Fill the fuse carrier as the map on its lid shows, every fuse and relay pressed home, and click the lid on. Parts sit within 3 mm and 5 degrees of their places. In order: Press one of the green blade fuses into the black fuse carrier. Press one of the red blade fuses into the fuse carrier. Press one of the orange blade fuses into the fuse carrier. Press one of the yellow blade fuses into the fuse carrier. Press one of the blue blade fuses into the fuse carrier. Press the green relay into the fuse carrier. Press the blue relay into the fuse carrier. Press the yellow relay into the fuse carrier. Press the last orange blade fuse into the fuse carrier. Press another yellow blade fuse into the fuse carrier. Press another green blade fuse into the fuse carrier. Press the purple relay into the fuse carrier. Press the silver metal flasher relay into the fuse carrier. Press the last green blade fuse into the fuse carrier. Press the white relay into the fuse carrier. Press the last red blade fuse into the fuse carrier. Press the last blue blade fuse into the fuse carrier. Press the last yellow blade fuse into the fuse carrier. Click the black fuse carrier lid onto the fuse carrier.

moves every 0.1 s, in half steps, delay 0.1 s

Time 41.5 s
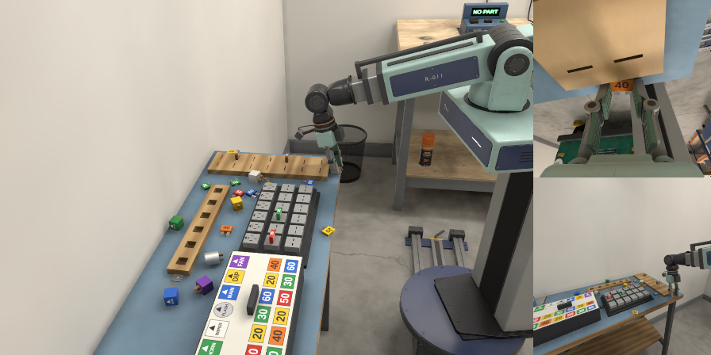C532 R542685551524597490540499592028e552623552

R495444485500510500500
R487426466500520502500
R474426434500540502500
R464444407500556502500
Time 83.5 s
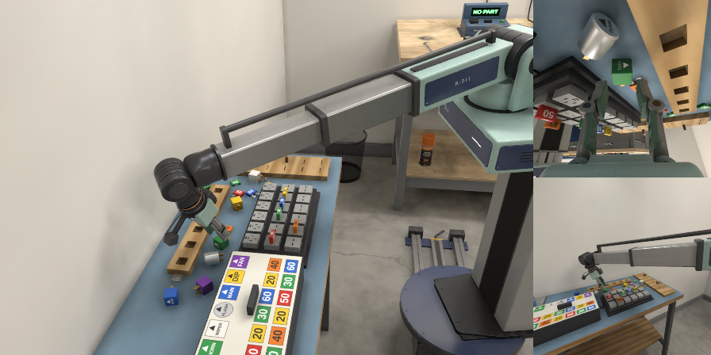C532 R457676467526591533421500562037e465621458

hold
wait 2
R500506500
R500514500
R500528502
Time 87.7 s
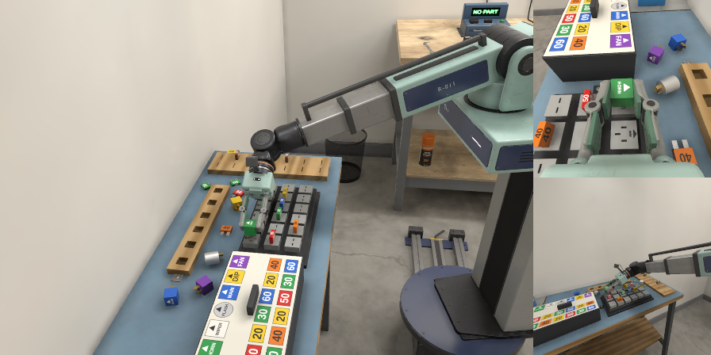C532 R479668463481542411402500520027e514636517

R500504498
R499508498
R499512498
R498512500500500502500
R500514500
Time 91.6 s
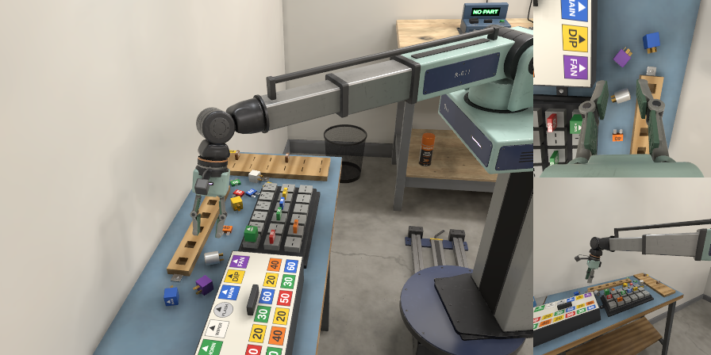C532 R454654440486596477401486505037e485599463

R420534430580490490500
R422548430579490486500
R425562433575490485500
R437578444565492486500
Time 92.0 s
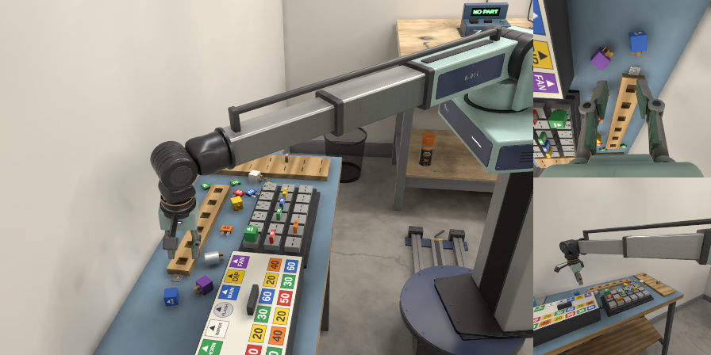C532 R442661429492598520400493495037e468604431

R451586456550494489500
R469576472532496493500
R483560486
R493536494
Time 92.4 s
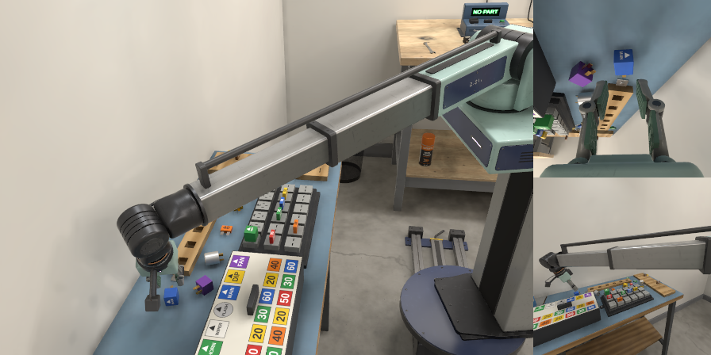C532 R435673423496591542400499491037e459619413

hold
hold
R500500500500500500500
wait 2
R500506500
R500514500
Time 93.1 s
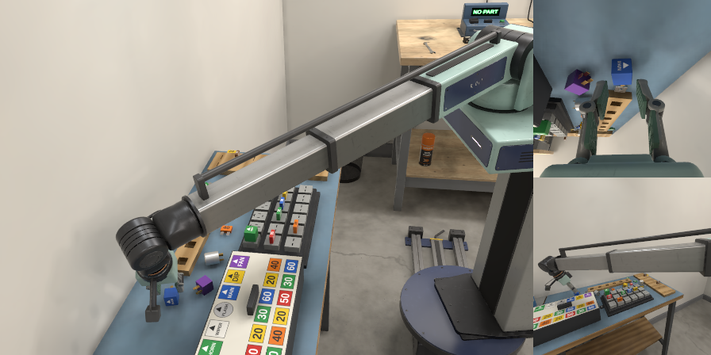C532 R435675423496591542400500491037e459621413

R500528500
R500538500
R500540500
R500536500
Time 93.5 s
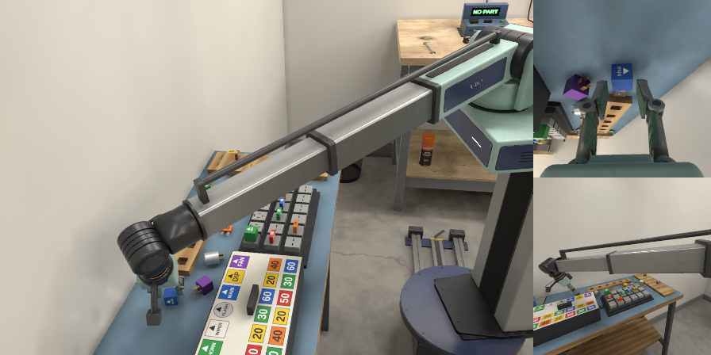C532 R435680423496591542400500491037e458626413

R500526500
R500518500
hold
R500504500500500500463
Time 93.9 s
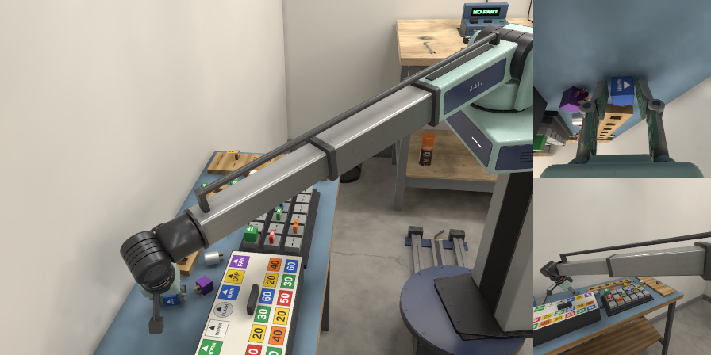C532 R435684423496591542400500491037e458629413

hold
hold
hold
hold
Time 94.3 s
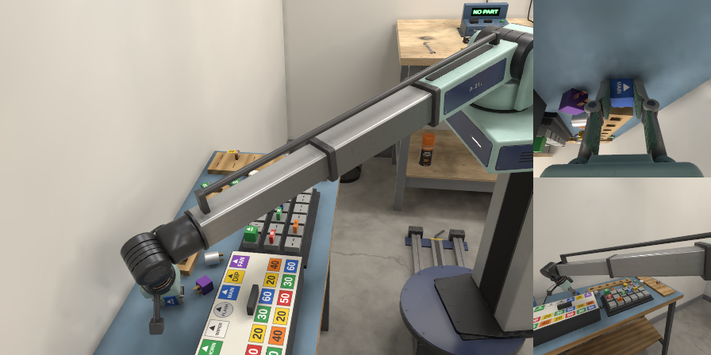C532 R435684423496591542400500491027e458629413

hold
R500498500
R500486500
R501468504
R514440520489502502500
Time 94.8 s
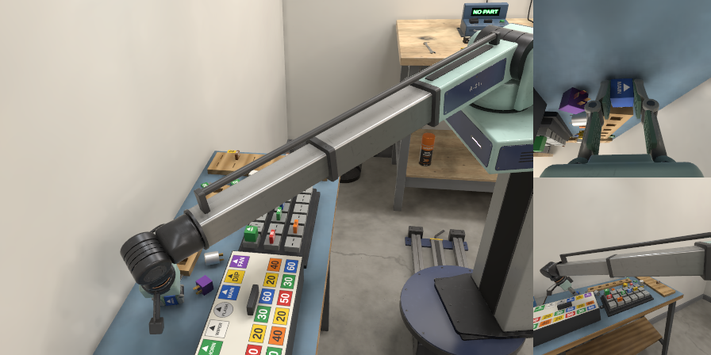C532 R435683423496591542400500491027e458628413

R529420542476504507500
R550416569459506509500
R563424589446506512500
R573440601438508512500
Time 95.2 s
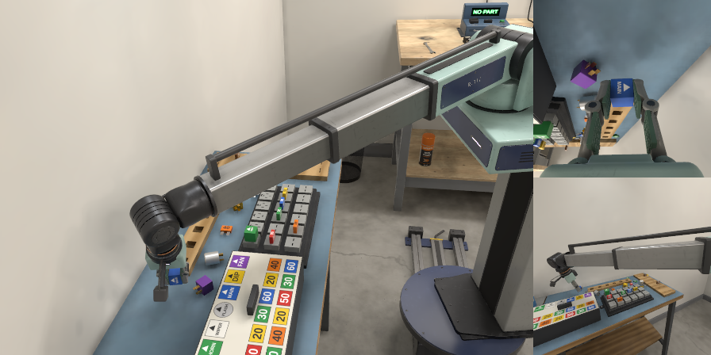C532 R441670432493596526400494494027e467613430

R577452608433508513500
R579460611432510511500
R579468611430510510500
R579474611430510508500
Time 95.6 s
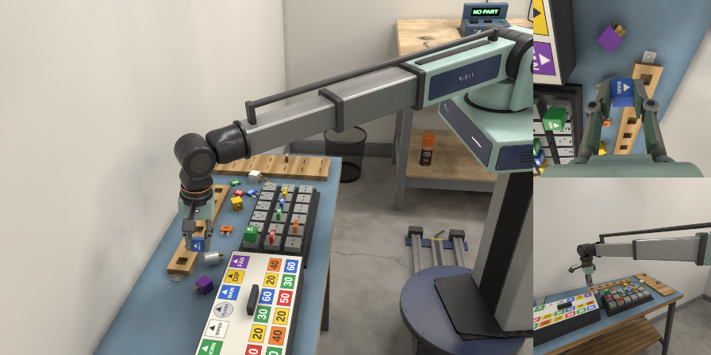C532 R453663449487599489401488502027e483606465

R579480611431510506500
R579486611431508506500
R579490611429508504500
R579494611430506502500
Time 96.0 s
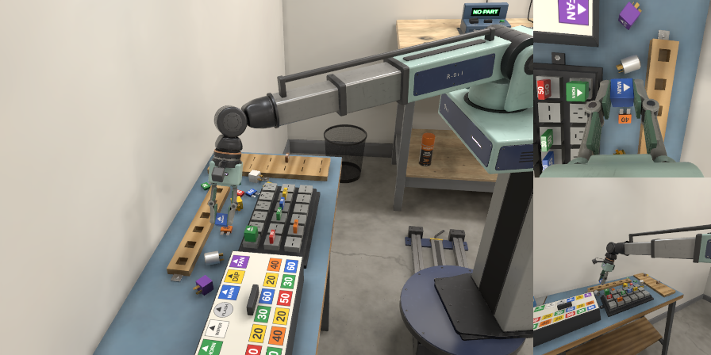C532 R464661465484589458401487511027e496607491

R579496611428506500500
R579504609429506498500
R576510606431504498500
R568518594439504498500
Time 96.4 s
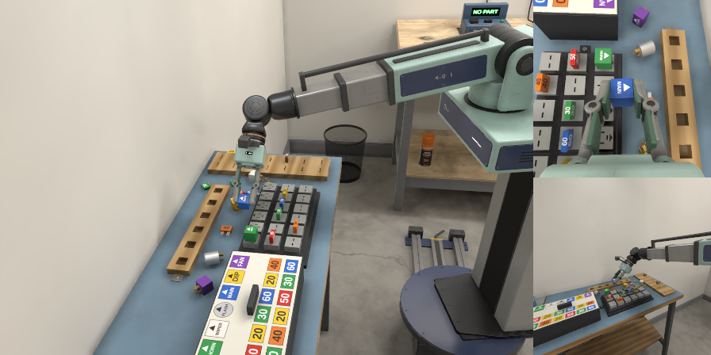C532 R477661483482567428402493518027e510617522

R556524579449502498500
R539528554466500498500
R522530530480500499500
R509522512
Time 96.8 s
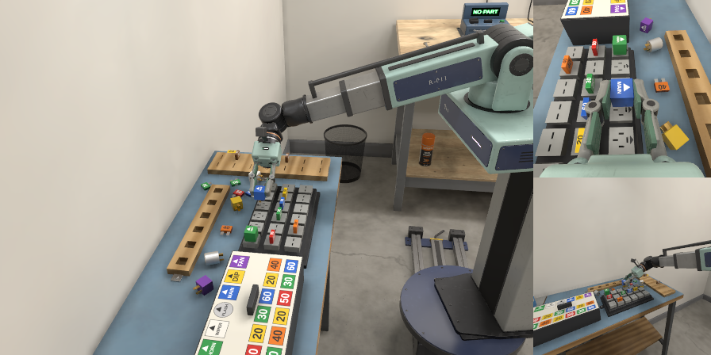C532 R486665496481544412402500520027e520633544

R503514505496500499500
hold
hold
hold
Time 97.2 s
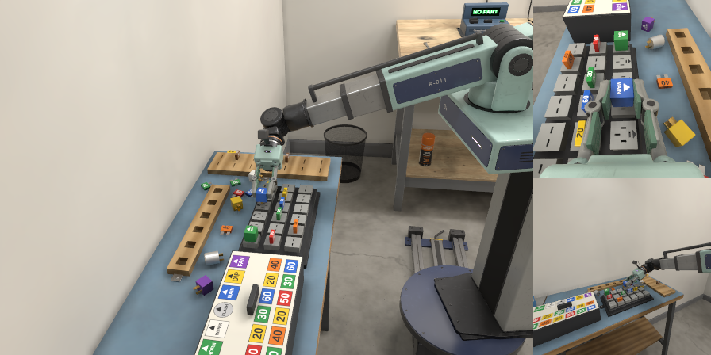C532 R486667497482542411402500520027e520635545

hold
R502506499
R502510499
R502514499500500502500
R500514500
R500514500
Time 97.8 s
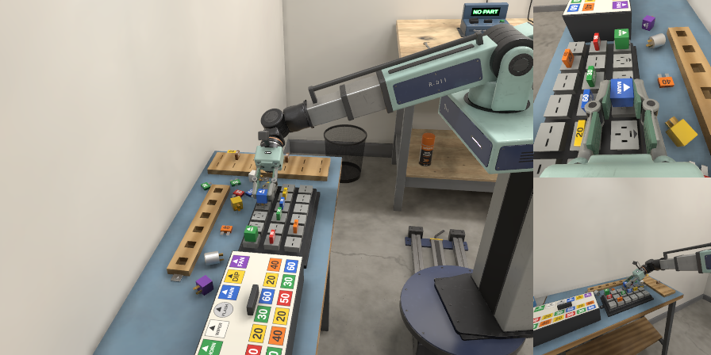C532 R486669496481542411402500520027e521637545

R500514502
R500516500
R500518500
R500522500502500499500
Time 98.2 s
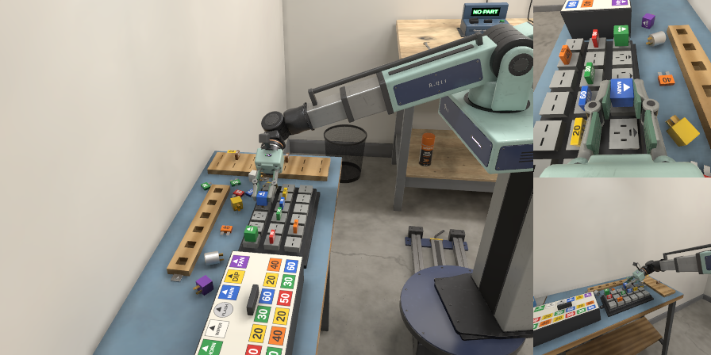C532 R486670497481542411402499521027e521639545

R500526500505500497500
R500532500507500497500
R500536498509500496500
hold
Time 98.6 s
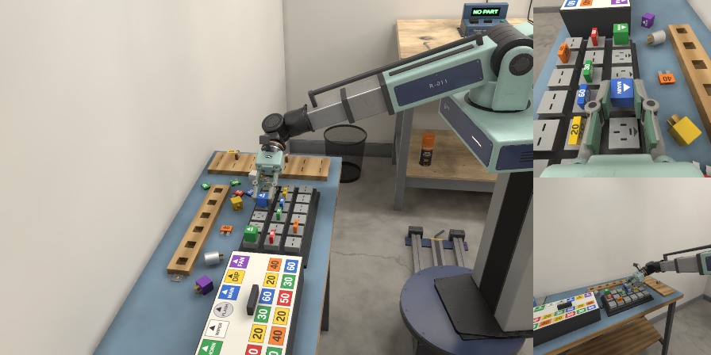C532 R486671497480541411402499521027e521640545

hold
R498502500500500500500
hold
hold
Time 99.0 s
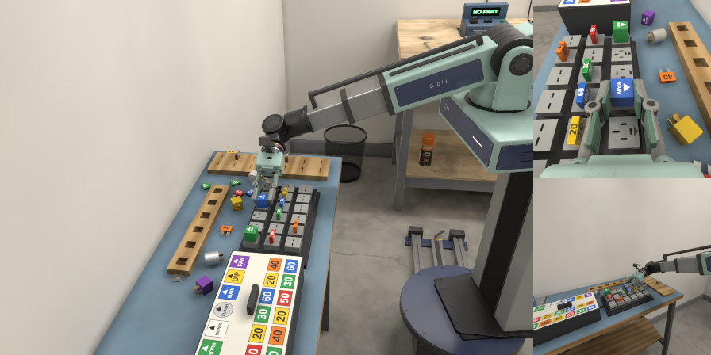C532 R486672497480542411402499521027e521640545

hold
hold
R498506500
R498508500
R498504500
R498500500
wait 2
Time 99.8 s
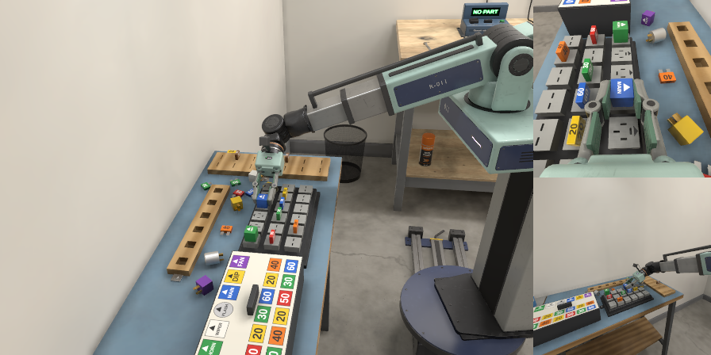C532 R486672497480542411402500521027e521640545

R498500500500500500510
R498500500500500500505
R498490500
R498472500
R499440498502498500500
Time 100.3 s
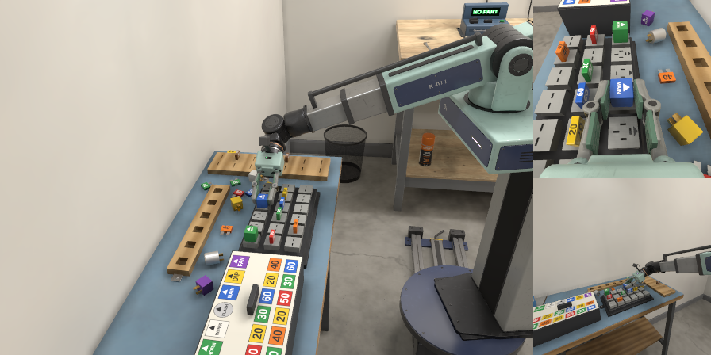C532 R486672497480542411402500521032e521639545

R493412494504496501500
R475392482514488501500
R454388467524476502500
R431404451534466502500
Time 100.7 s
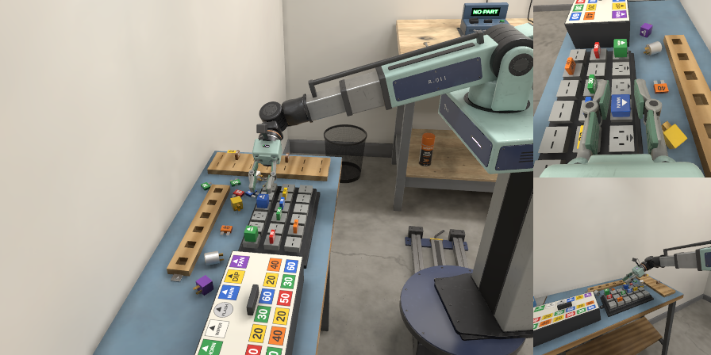C532 R485660496482544412402499519032e519629544

R416432439540456503500
R407470433543452502500
R405504433543448502500
R414546437537452500500
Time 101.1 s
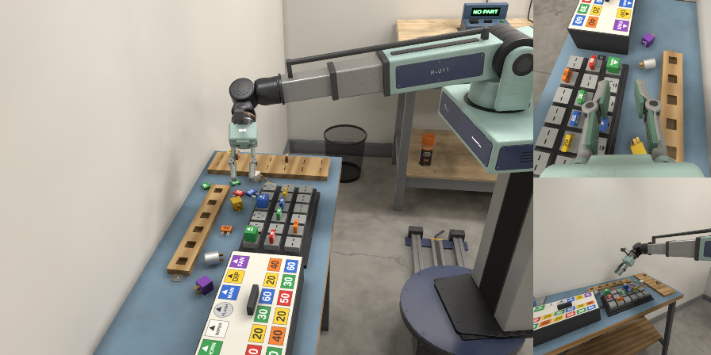C532 R473648487499561421400495497032e498611532

R426576446531456499500
R447594461523468499500
R465594475515480499500
R482578488508490500500
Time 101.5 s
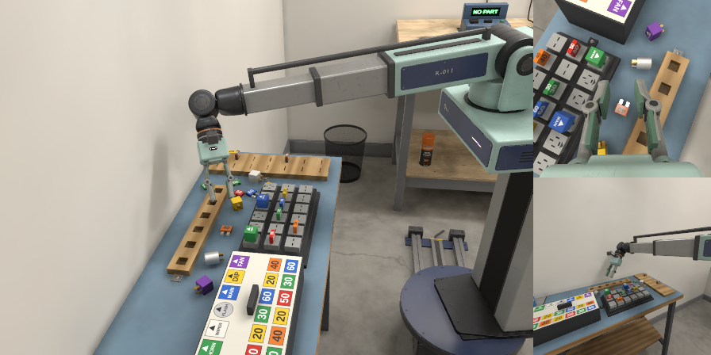C532 R460659477519575437404499470032e473615515

R493556496
R498532500
hold
R500504500
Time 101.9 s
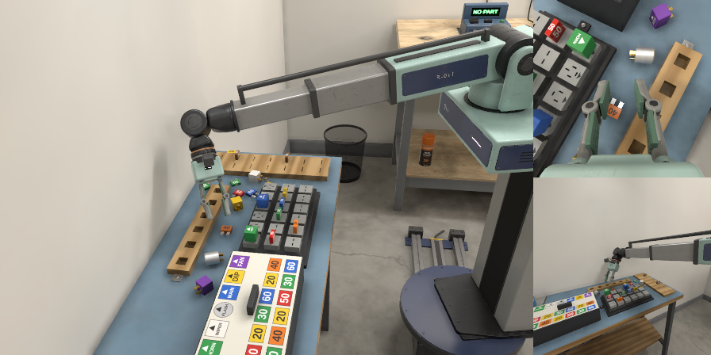C532 R458668476520577439405500468032e471621514

hold
hold
B499496500
B497485500
B493470500
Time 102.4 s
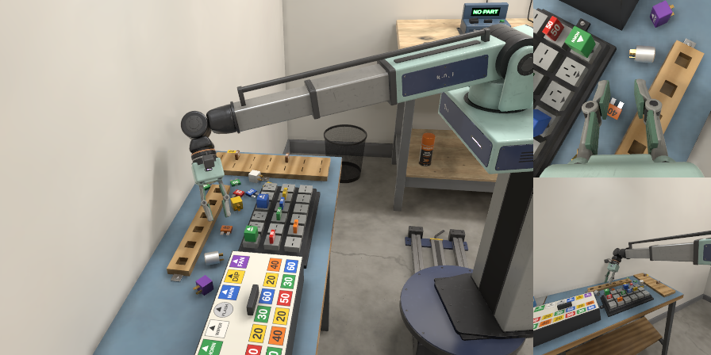C532 R458668476520577439405500468032e471621514

B489456500
B487447500
B486444500
B487447500
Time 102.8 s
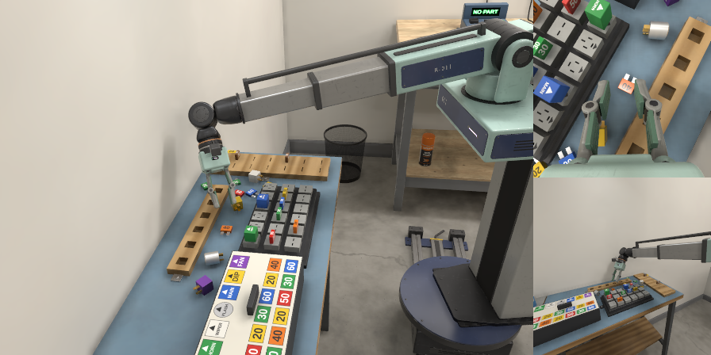C532 R462668495520577439405500468032e476621536

B490456500
B493470500
B496487500
hold
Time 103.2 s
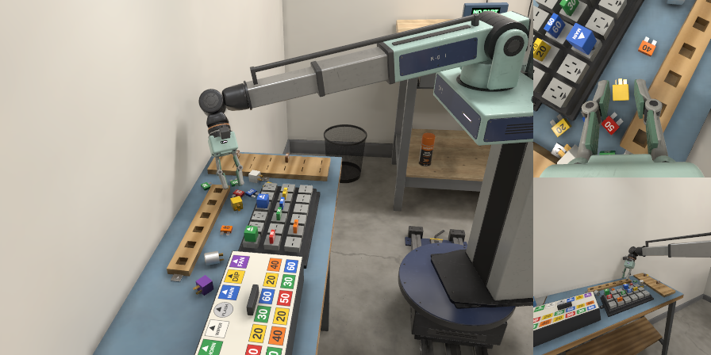C532 R466668513520577439405499468032e479621550

hold
hold
hold
hold
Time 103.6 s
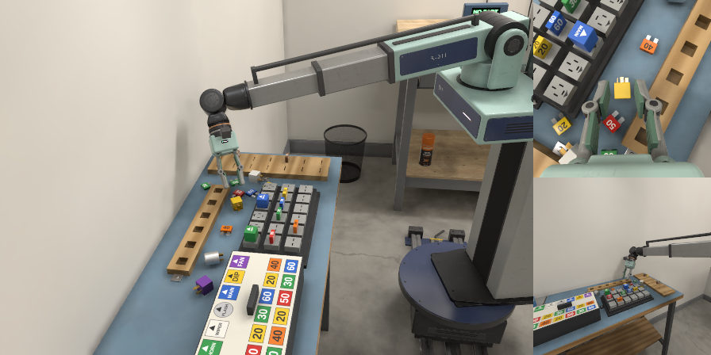C532 R466668512520577439405499468032e479621549

hold
R500508500500500500505
R500518500
R500536500
R500552498500498498500
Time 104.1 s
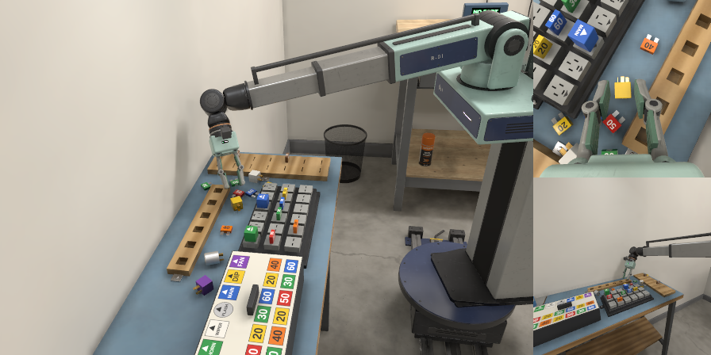C532 R466670512520577439405499468037e479623549

R500560498
R499560498
R498552500
R500542500
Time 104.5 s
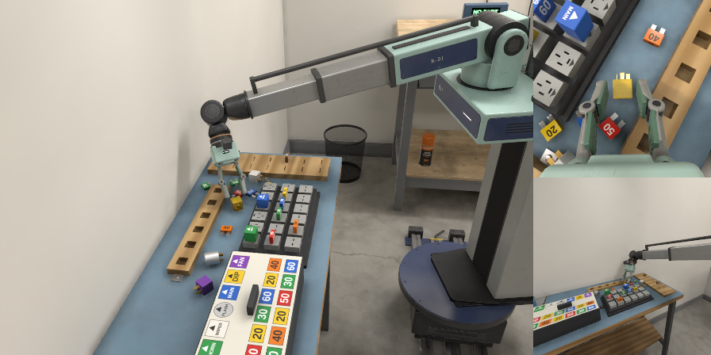C532 R466678512521577440406500467037e478629549

R502532500
R500520500
R500510500
R500504500500500500463
